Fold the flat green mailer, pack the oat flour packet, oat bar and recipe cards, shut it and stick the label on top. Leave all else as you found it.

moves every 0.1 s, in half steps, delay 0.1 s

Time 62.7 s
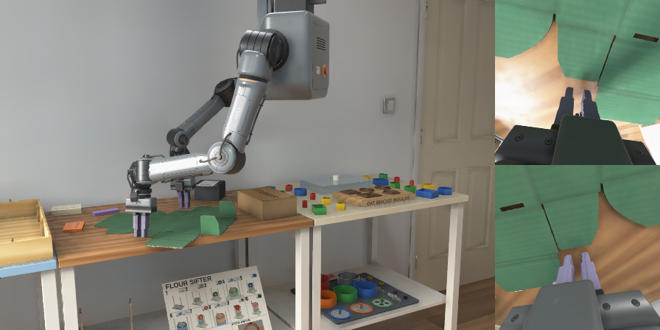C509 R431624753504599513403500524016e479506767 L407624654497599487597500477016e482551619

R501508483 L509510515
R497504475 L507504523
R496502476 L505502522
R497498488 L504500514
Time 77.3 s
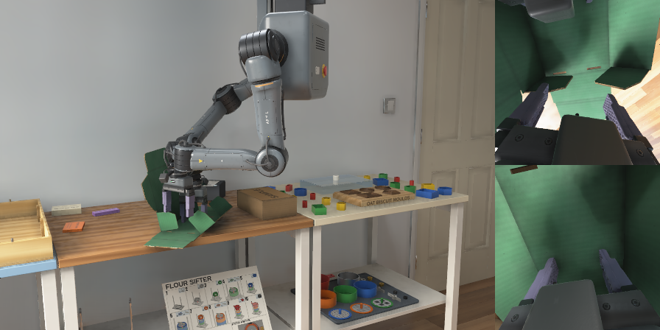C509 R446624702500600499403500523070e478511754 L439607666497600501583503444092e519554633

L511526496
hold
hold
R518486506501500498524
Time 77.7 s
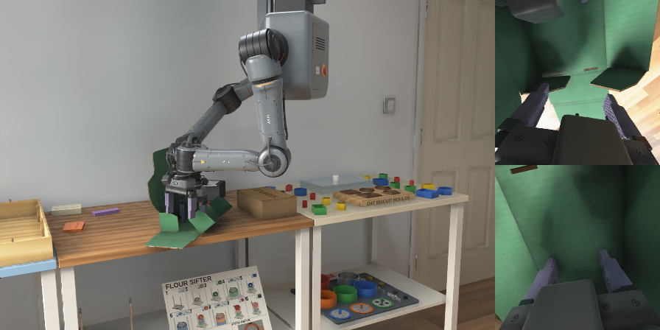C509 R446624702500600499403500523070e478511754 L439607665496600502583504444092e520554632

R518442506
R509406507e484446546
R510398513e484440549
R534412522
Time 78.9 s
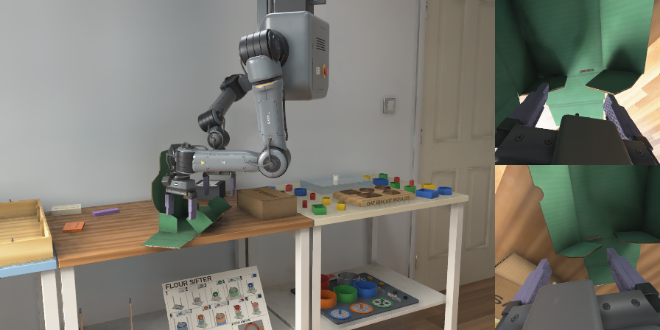C509 R471608719500600500403500524094e484503783 L440608665497600501583503444094e519555632

R459502511500500500496
R453486511
R459486511500500500488
R460492509
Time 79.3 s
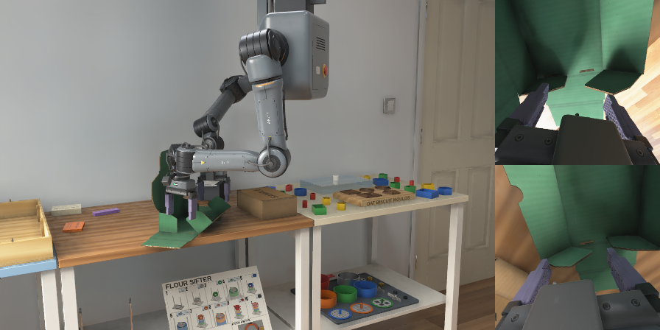C509 R461607721500600500403500524094e483501782 L440608665497600501583503444094e519555632

R461498510500500500484
R459506511
R460512512
R481520508
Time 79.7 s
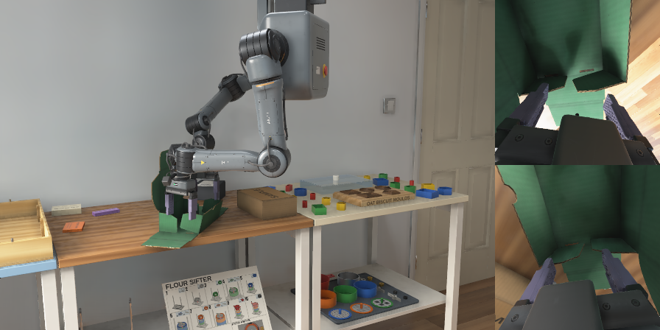C509 R454607723501600500403501524079e482500780 L440609665497600501583503444093e519555632

R505526504
R514526501
hold
hold
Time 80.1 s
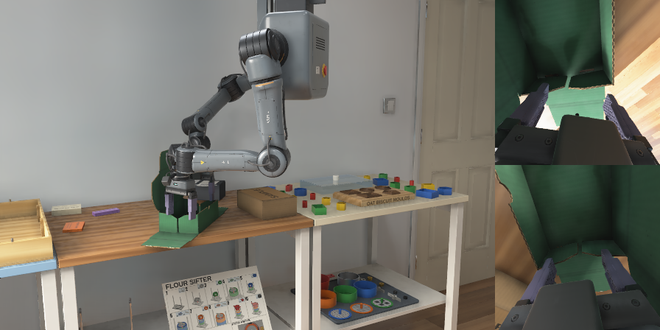C509 R452608724501600499403501524077e482500780 L440608665497600501583503444092e519554632

L507484498499492494460
R516524502503500502507 L508458499501480496460
R516520502 L508464503506460499460
R516518502 L506488502510442500460
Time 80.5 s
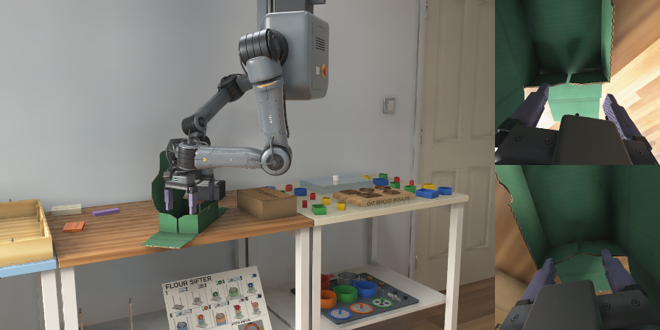C509 R452607724501600499403501524083e482501780 L440602666497600505593504464070e523553638

R516516502 L505500504513434503467
L503500505513432506500
L503502502512434504500
L502502504513434506500
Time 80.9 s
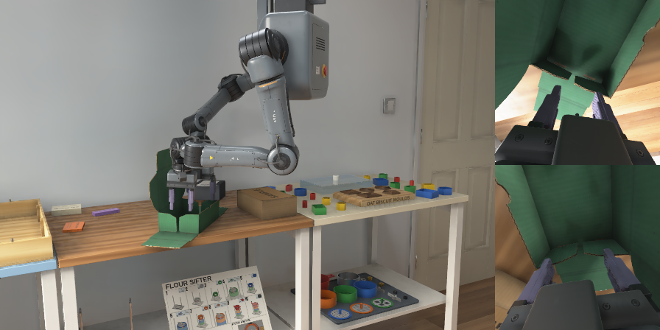C509 R452607724501600499403501525084e482500780 L440602667491599511599508509044e528553632

L502502507513434506500
L503500505513434506500
L502500507515434504500
L503502505515434504500
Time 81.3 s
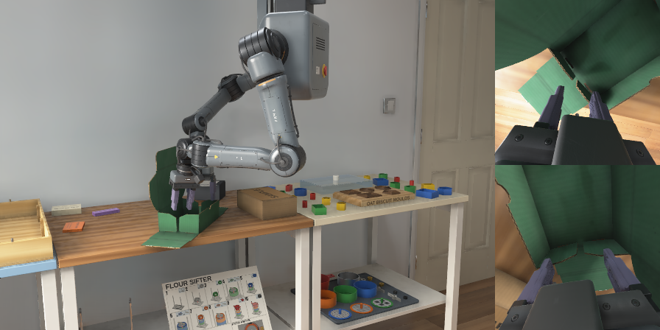C509 R452607724501600499403501525084e482500780 L440602668479597514578508563044e529552618

L502502507513434506500
L502502504513434506500
L502502504513434506500
L501508506515438504500
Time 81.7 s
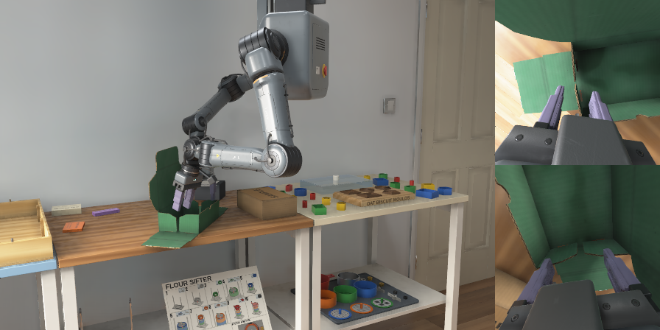C509 R452607724501600499403501525084e482500780 L439602669469594510537503593044e520550599

R512520501 L491542505509460502500
L481574508503484500471
L479576507
L483564505
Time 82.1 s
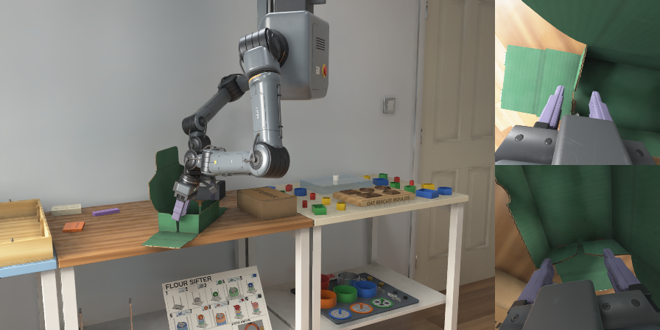C509 R452607724501600499403501525084e482500780 L435615671467594508525500597044e514551600

L488546503
L493530502
L498520499
L500514500502500501485
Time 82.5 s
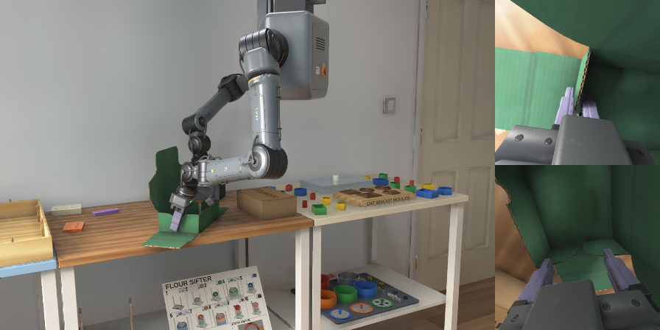C509 R452607724501600499403501525084e482500780 L433623671467594509525500597009e513552603

hold
L503506500
hold
L504506498
L507514498
L508522496e495500496
hold
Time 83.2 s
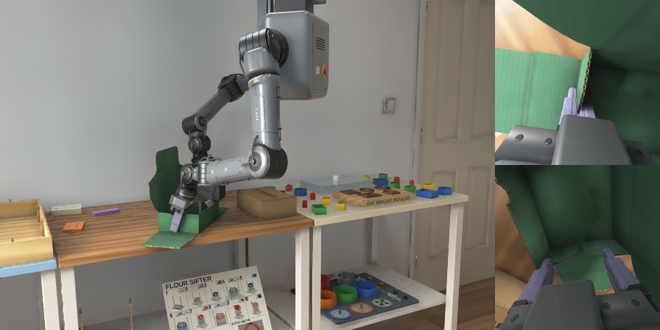C509 R452607724501600499403501525082e482500780 L433623672466594509525500597007e513552603

L508522496498500499500
hold
hold
R507492523502500501460e500484513
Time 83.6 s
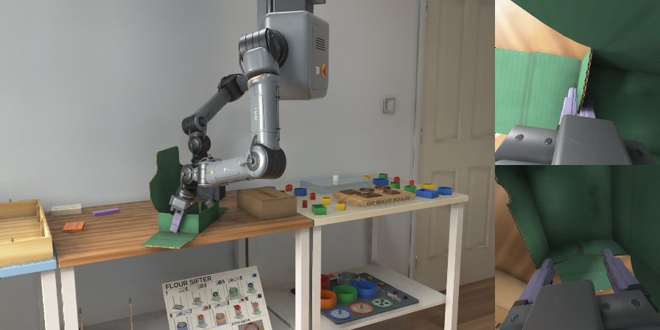C509 R452607724501600499403501524082e482500780 L432623672466594509525500597007e512552602

R502472550504500501460
R508482577507500501460
R522508594508500499460
R532524604510500497460
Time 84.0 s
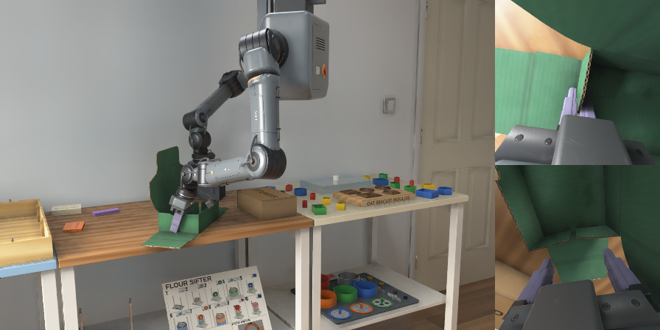C509 R454605739501600504403500524065e486496789 L432623672466594509525500597007e512552602

R531524606510500497460
R531526606510500497464e534490544
R529530599510500497500
R521550570507500498500
